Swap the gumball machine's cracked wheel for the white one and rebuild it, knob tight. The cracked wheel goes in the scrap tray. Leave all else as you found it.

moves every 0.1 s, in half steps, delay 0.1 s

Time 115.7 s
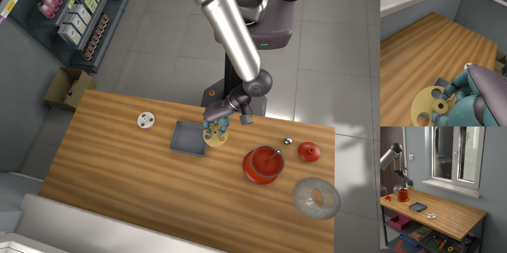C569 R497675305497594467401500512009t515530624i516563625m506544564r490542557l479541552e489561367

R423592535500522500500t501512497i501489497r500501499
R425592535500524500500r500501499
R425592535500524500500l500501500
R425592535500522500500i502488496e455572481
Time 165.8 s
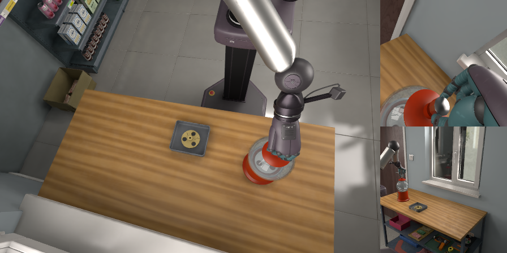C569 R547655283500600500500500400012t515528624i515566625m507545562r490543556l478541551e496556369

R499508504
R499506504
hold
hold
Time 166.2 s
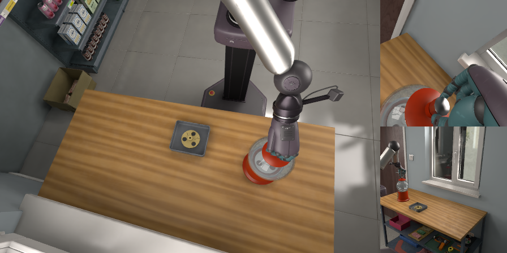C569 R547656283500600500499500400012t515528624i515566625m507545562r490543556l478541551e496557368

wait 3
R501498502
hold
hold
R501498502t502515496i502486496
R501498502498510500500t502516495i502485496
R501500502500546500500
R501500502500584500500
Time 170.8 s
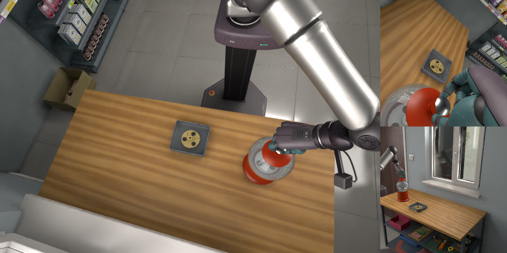C569 R547657283500600499407500536012t514528624i516567625m506543565r490541558l479541552e525571343

R499498504500466500500t499497500i500502500
R499498504500414498500t499495500i500504500
R499498504500384500500t500492500i500506500m500500503r500500503l500500503
R497498503500374500500t501494501i500505500m500500505
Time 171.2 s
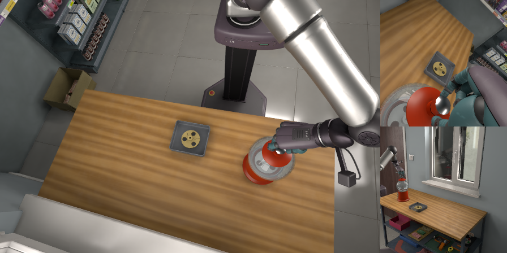C569 R547657283500600500401500512019t514524624i516571625m506543567r491540559l478540553e525570344

R497498503500374500500i499502500m500500505r500500503l501499503
R497498503500374500500m500500504r500500502l501499503
R499498504498374500500r500500502
R499498504498372500500t501507500i500495500m500500502r500501504l500500503
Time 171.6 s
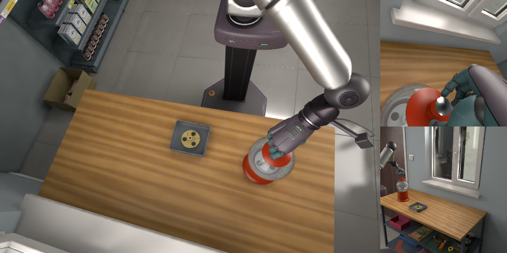C569 R547657283500600500423500437025t514519625i515575625m506543573r491539563l479539557e515559355

R499498504498372500500e413486561
R499498504498378500500t500506500i500494500
R498496501498418500500t500505500i500495500
Rt500502499i500497499
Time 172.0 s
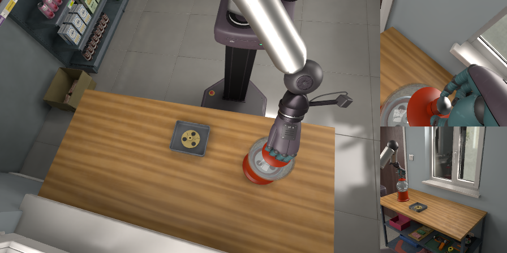C569 R547657283499600500490500400016t515526625i515570626m506543574r491540566l479539560e501556366

R500498500499494498500t500506498i501493498m500500498r499500498l500501499
R501498502500510498500t501512497i502488497m500500497r499500497l501500497
R500498502500546498500t502515496i502486496m500500497r500500497l501500497
R500498502500588500500m500500497r500500497l501500497
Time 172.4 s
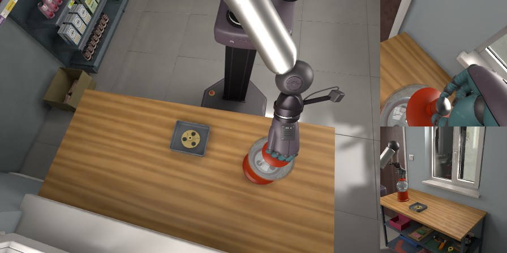C569 R547657283500600500494500400012t515528624i516567625m506543572r490540564l479539558e497556368

R500498502500616500500t502514496i502486496m500500497r500500497
R500498502500624500500m500500497r500500497l500500498
R500498502500626500500i501486496m500500497r500500497l500500498
R500498502500628502500m500500497l500500498
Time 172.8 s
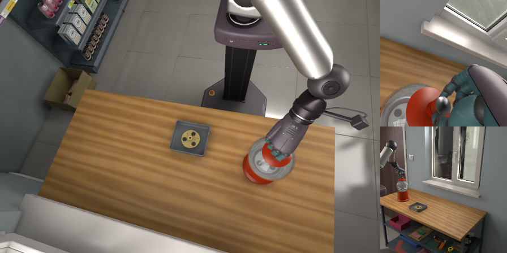C569 R547657283501600500432501427011t515529624i516566625m506543568r490540560l479539555e510556360

R499498504500628502500m500500497r500501497l500501498
R499498504501628502500
R499498504502626500500m500501498l500501498
R499498504502622500500m500501498r500501499
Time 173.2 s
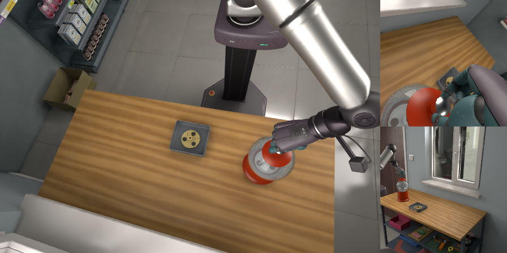C569 R547657283500600499400500499011t515529624i515566625m507543565r490541557l479540552e522565348

R499498504500586500500
R499498504500542500500
Rm500501499r499501499l500501500
hold
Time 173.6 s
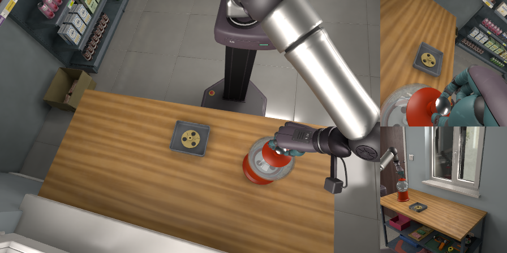C569 R547657283500600499411500545012t516529624i515566625m507544563r490542557l478541551e526574341

hold
R499498504500498500500t500508498i501492498
R499498504500488500500t500501500i500499500
R499498504500450500500t500498500i500502500
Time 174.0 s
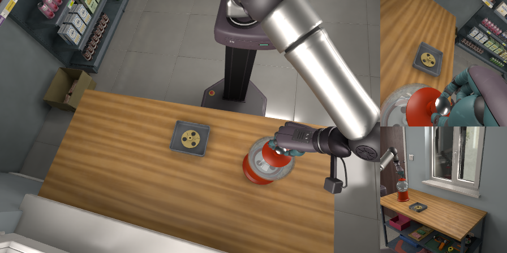C569 R547657283500600500410500544013t516529624i515567625m507545562r490542556l478542551e526574341

R499498504500410500500t500496500i500504500
R497496503500384500500t499492500i500506500m500499503r500500502l500499501
R497496503500376500500i500507500m500499506r501499504l500500503
R497498503500374500500t499495500i500503500r500499503l501498505
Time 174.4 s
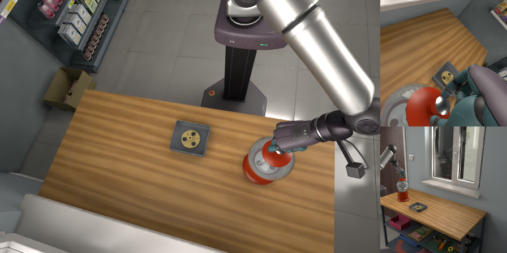C569 R547657283500600500400500490021t516523624i515573625m507545564r490542557l478541552e523567346

R500498502500372500500m500500506r500498506l501499503
R499498504498372500500m500500505r500499505l501498503
R499498504498372500500t500505500i501495500m500499505r500499505l501499504
R499498504498374500500i501490500r500500503
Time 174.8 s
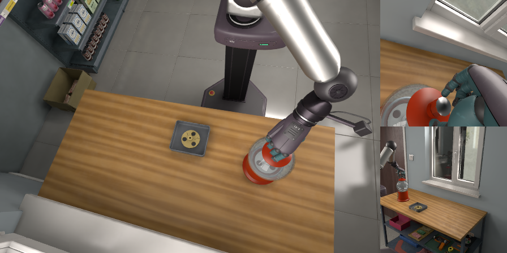C569 R547657283500600500439500421025t515519624i515575625m507544572r490540564l479539557e512557358

R497498503498382500500i500496500e408504545
R498496501498422500500t500503500i500496500
R498496501499466498500t500503500i500501500
R500498500499496498500t500503500
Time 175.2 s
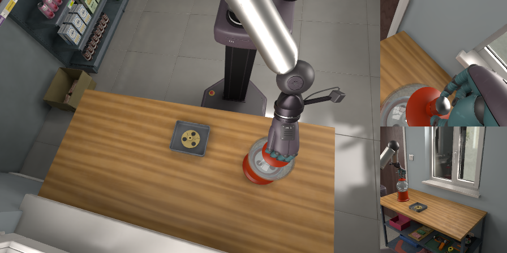C569 R547657283499600500498500400016t515525624i515569625m507543574r490540566l479539559e498556367

R501498502500514498500i501496499
R500500502500550500500t500508498i501489498m500500498r500500497l500501498
R500500502500590500500t501509498i501488498m500500497l501500497
R500498502500616500500t501509498m500500497r500500497l501500497
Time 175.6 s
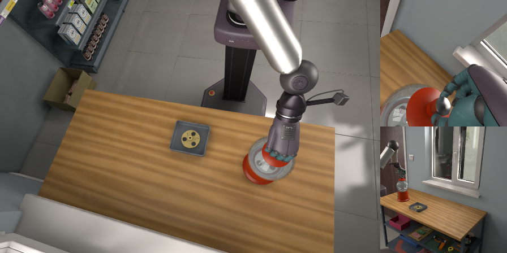C569 R547657283500600500481500402012t515528624i516567625m507543573r490540565l479539558e499556367

R500498502500626500500t502510497i502488497m500500497r500500497l501500497
R497498503500628500500t502512497i502487496m500500497r500500497
R499498504500628500500t502513496i501486496m500500497r500500497l500500498
R499498504501628502500t503515496i501486496m500500497r500500497l500500498
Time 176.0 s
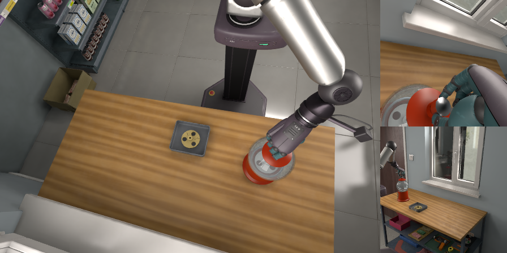C569 R547657282501600499417501444012t514528624i516566625m507543569r490540561l479539555e514558357

R499498504502626500500m500500497l500501498
R499498504502626500500m500500497r500501498l500501498
R501498506502618500500t502511497i501489497
R501498504502580500500t500504499i500496499m500500501r500500501l500499500
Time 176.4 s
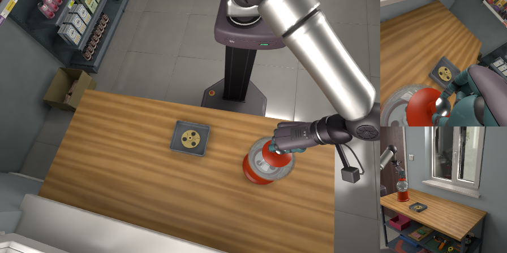C569 R547657282500600499402501520012t515528624i515566625m507543565r490540558l479540552e524568345

R501498504500528500500t499499500i500501500m500500502l500499501
R501498506500462500500t499497500i500503500
R499498506500412500500t500495500i501504500
R497498503500382500500t500492500i500506500m500500504r500500502l500500503
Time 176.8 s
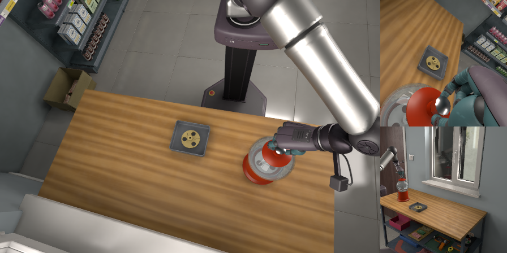C569 R547657283500600500404500529016t514526624i515570625m507543566r490540559l478539553e526572342

R498498501500374500500i500505500m500500506r500500504
R498498501500372500500i500502500r500500504l501499503
R499498504500372500500m499500504r499501503l500500502
R499498504498372500500r500500502l500500502
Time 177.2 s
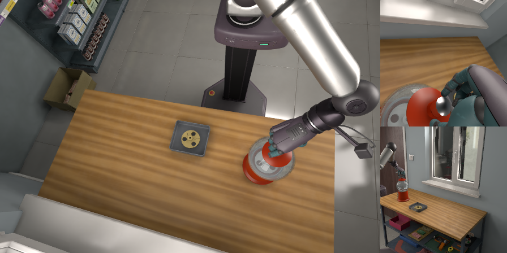C569 R547657282500600500413500452025t514519624i515575625m507543572r490540563l479538556e518561352

R499498504498374500500t501505500i500495500r500500503l500500503
R499498504498374500500i500491500m500501501r500500502
R499498504498380500500i499496500
R497496503498420500500t500503501i500495500
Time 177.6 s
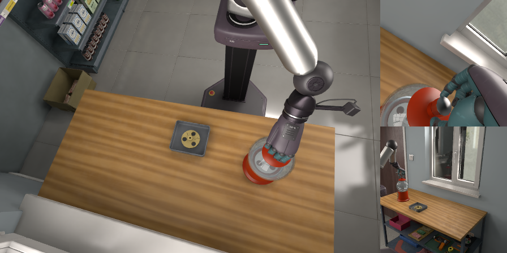C569 R547657283499600501474500403018t515523624i515569626m506543574r490540566l479538559e505555364

R498496501499466498500t500503501i500501500
R500496500499496498500t500503500i500501500
R500498502499514498500i500495499
R498500501500550500500t500507498i501490498m500500498r500500498l500501499e535496482
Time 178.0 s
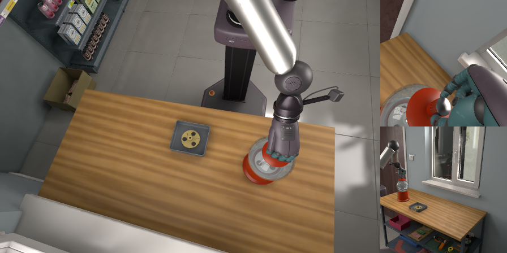C569 R547657283500600500498500400016t515526625i515570626m506544575r490540566l479539560e498556368

R498500501500590500500t501512497i502485497m500500497r500500497l501500497
R500498502500616500500t501515496i502483495m500500497r500500497l501501497
R500498502500624500500m500500497r500500497
R499498504500626500500m500500497r500500497l501501498
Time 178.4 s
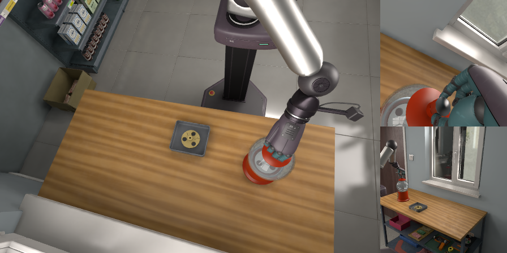C569 R547657283501600500446500416012t515527624i516566625m506544571r490540563l479539557e507555363

R499498504500628500500t502515496i502485496m500500497r500500497l500500498
R499498504502628500500m500500497r500500497l500500498
R501498504502626500500
R501498504502626500500m500500497r500501497l500501498
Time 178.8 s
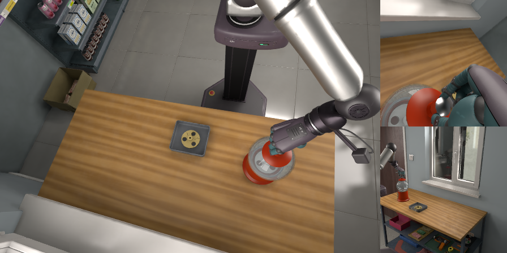C569 R547657282501600499402501481012t515527624i515566625m506544567r490540560l479540554e519562351

R501498504502618500500
R501498504502582500500t501513497i502486496m500500497l500501498
Rm500501498r500501499
Rt501511497i502487496m500501498l500501499
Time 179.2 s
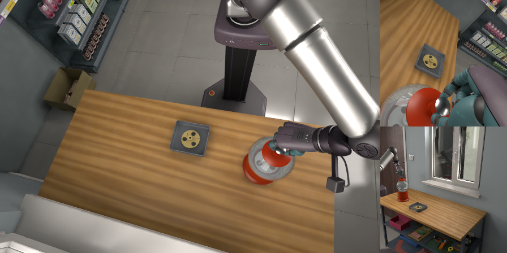C569 R547657283499600500410500544012t515528624i515566625m506544564r490541557l478541552e526573341

Rt501510497i502488496r499501499
Rt500509498i501489497r499501499
Rt500507498i501492498
Rt500502500i500497500r501500500
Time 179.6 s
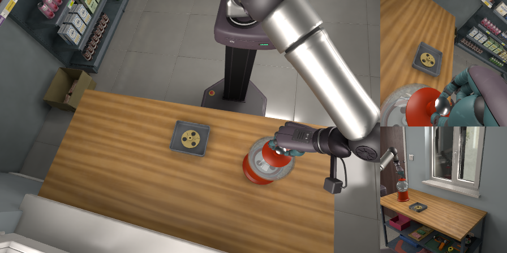C569 R547657283499600500411500545013t516528624i515566625m506545563r490542556l478542551e527574341

R499498504500488498500t500499500i500501500
R497498503500450498500t500497500i500503500
R497500503500408500500t499495500i500504500
R497498503498382500500t499493500i500507500m500499505r500499504l500499501
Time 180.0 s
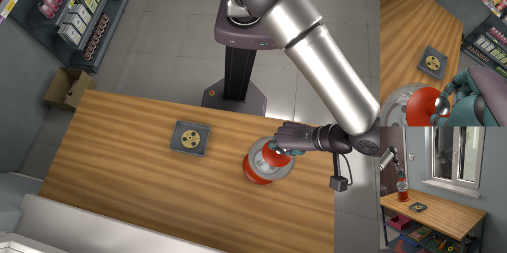C569 R547657283500600500404500529017t516525624i515569626m506545563r491542556l478542551e526572342

R497498503498374500500i500505500m500499506r499499504l501497503
R498496501500372500500m500500506r499499507l501498505
R500498502500372502500m500500506
R499498504500374500500m500500505r500499504l500500502
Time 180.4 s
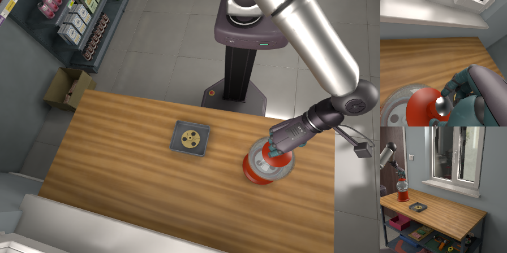C569 R547657282500600500413500451025t515520624i515575626m506544569r490541562l479539555e518561352

R499498504498374500500t500505500i500494500m500500504r500499503l500500504
R497498503498376500500m500500502
R499498504498382500500i500494500r500500501
R498498501499420498500t500504500i500495500
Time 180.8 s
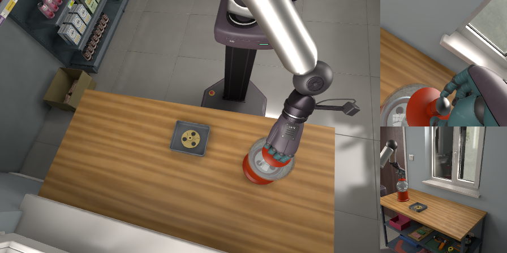C569 R547657283499600500474500403018t515524624i515570626m506544574r490540566l479539559e505555364

R498496501499464498500
R500498500499496498500t500504500i500499499
R501498502500512500500t500503499i501494498r500500499l500500499
R500498502500546500500t500507498i501489497m500500497r500500497l500500497
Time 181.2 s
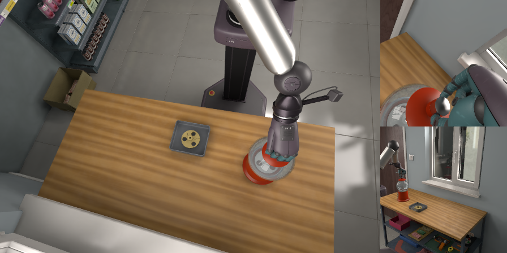C569 R547657283500600500498500400015t515526624i515568626m506544574r490540566l479539560e498556368

R500498502500586500500t501510498i502486497l501500497
R500498502500614500500t501511497i501486496m500500497r500500497e574508450
R500498502498626500500t502512497i502485496m500500497r500500497l501501498
R500498502500628500500t503513497m500500497r500500497l500500498
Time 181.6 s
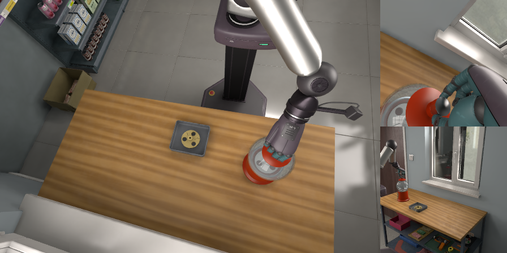C569 R547657283500600500448500415013t514527624i515566625m506544571r490540563l479539557e507555363

R499498504500628500500t503514496m500500497r500500497l500500498
R499498504500628500500m500500497r500500497l500500498
R501498504501628502500
R501498504502628500500t504514497m500500497r500501498l500501498
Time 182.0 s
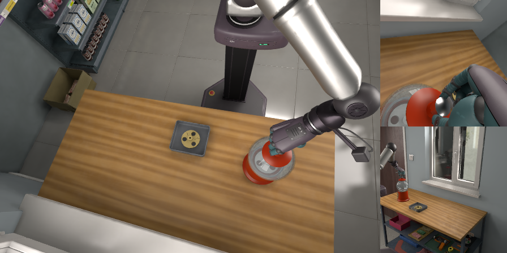C569 R547657283501600499402501479012t514527624i516565625m507544567r490540559l479540554e519562351

R501498502502622500500t503511498i501489497
R499498504500584500500t501504499i500495499m500501500r499500500l501500500
R499498504500534500500t500499500i500501500m500500502r500499501l500499501
R499498504500468500500t500496500i501502500
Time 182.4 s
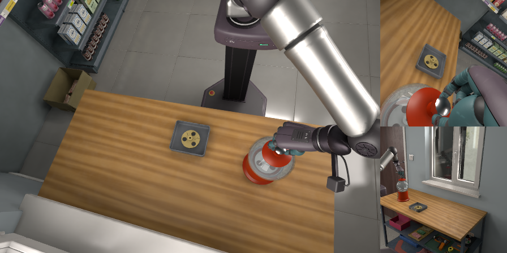C569 R547657283500600499409500542013t514527624i515567626m507544565r490540558l479540553e526573341

R499498504500418500500t500495500i501504500
R499498504500386500500t500493500i500507500m500499503r500500503l500500502
R498498501500376500500t501495500i499507499m500499505l501499503
R498498501500372502500i499503499m500500505r500500503l501498503
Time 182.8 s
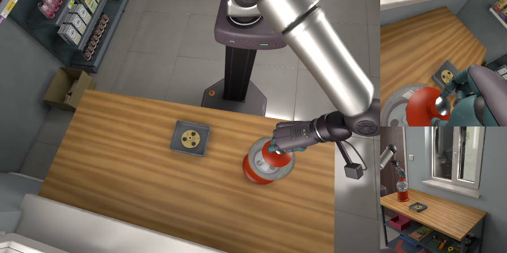C569 R547657283501600500400500492022t514521624i516573626m507543568r490539560l478540554e523567346

R497496503500372502500m500500504r500500502l501499503
R499498504500374500500i500499500r500500502
R499498504500374500500t500505501i500497501m500500502r500501504l500501503
R499498504498376500500i500490501
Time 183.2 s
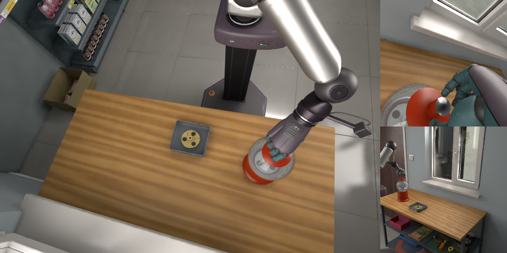C569 R547657283500600500437500422024t515519624i515575625m507543573r490539564l479538558e513557358

R497498503499380498500t500505500i500494500
R497496503499416498500t500506500i500494500
Rt500505499i500495499r500500499
R500498502499494498500t501509498i501490498m500500497r500500497l500500498
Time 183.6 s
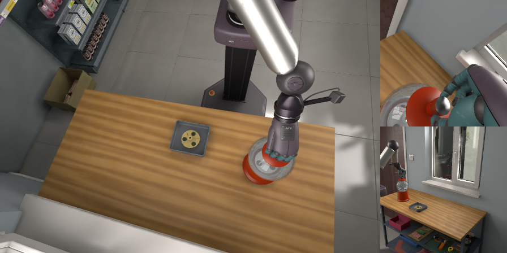C569 R547657283500600500498500400015t515526625i515569626m507543574r490540566l479539560e499556367

R500498502500510500500t501512496i502486496
R500498502500544500500m500500497r500500497l501500497
R500498502500582500500t501513497i502485496m500500497r500500497
R500498500500612500500t501515496i502483495m500500497r500500497l501501497
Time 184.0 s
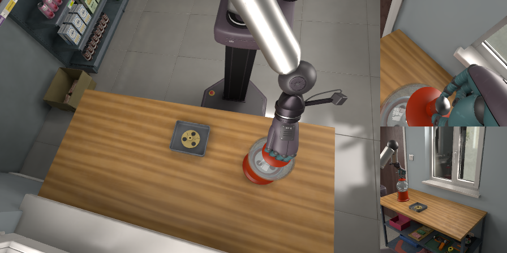C569 R547657283500600500483500401012t515528624i515567625m507543571r490540563l479539557e500555367

R500498502500624500500t502515496m500500497r500500497
R500498502500628500500m500500497r500500497l500500498
R500498502500628502500i503484496m500500497r500500497l500500498
R500498502500628502500
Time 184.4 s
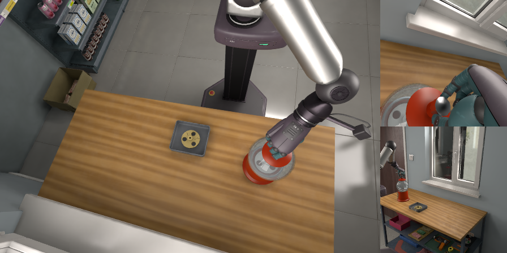C569 R547657283501600500420501441012t514528624i515566625m507543567r491540559l479540554e514557358

R500498502500628500500i502485496m500500497r499501498l500501498
R500498502500626500500t503513497i502487496m500501498
R499498504502624500500t503511498i502488497m500501498
R499498504502590500500t503509498i502490497m500501499r500502499l500501499
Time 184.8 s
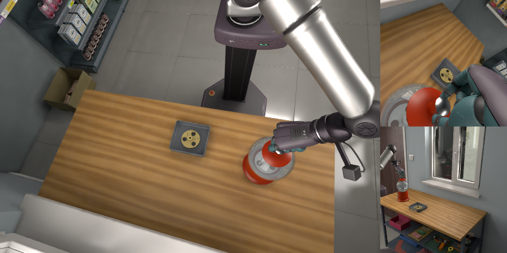C569 R547657283500600499401501516012t514528624i515566626m507544564r490541557l479541552e524567346

R500498502502548500500
Rt502507498i501491498
Rt502509498i501489497
Rt502514496i501484495
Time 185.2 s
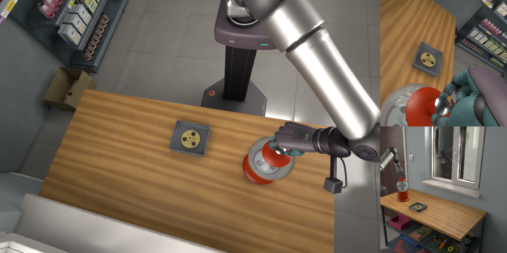C569 R547657283500600500411500545013t515528624i516567626m507545563r490542556l478542551e527573341

Rt502513497i502486496
R497498503500498500500t500505499i501494499
R497498503498492500500t500499500i501501500
R497498503498460500500t500497500i501503500
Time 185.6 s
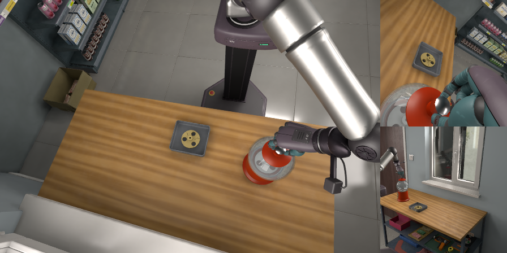C569 R547657283500600500410500544013t515528624i515567626m507545563r490542556l478542551e527574341

R497498503500418500500t500495500i501505500
R497498503500388500500t500492500i500507500m500499504r500500503l500499501
R499496504500376500500t500494500i499505500m500498507r500499504l501498505
R499496504500374500500i499502500m500498507r500497504l500499504
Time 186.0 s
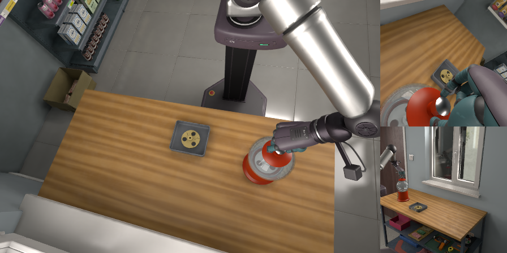C569 R547657283500600500400500494023t515521624i516574626m507544565r490542558l478541552e524567346

R499498504500372500500m499500506r500499505l500499502
R499498504500372500500m499501504r500499505l500500502
R499498504498374500500t500504500i500496500m500501503r500500505l501499504
R499498504498376500500t500505500i500494500e417484560
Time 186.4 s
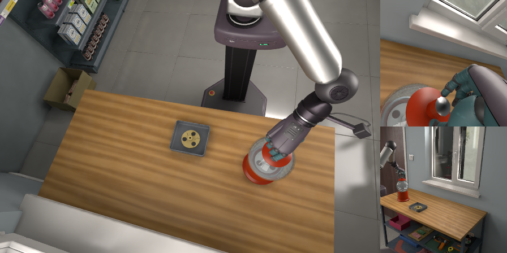C569 R547657283500600501436500423025t515519624i515575626m506543573r490540564l478540556e514557358

R499498504498378500500i500494500m500500501
R498498501498412500500t500504500i500494500l500500501
Rt500503500
R500498500499492498500t500504500i500499499
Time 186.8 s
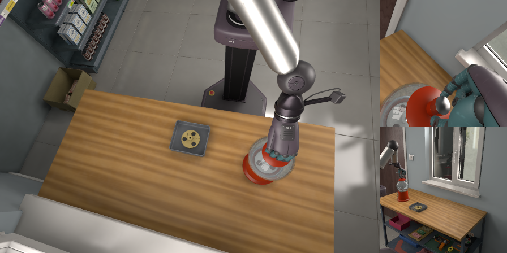C569 R547657283499600500497500400016t515525624i515568626m506543574r490540566l479539559e499556367

R501498502500506498500t500501500i501495499
R500498502500538498500t500505499i501491498m500500498r500500498l500501498
R500498502500578498500t501509498i502487497m500500497r500500497l501500497
R500498502500610500500t501511497i501486496m500500497r500500497l501500497
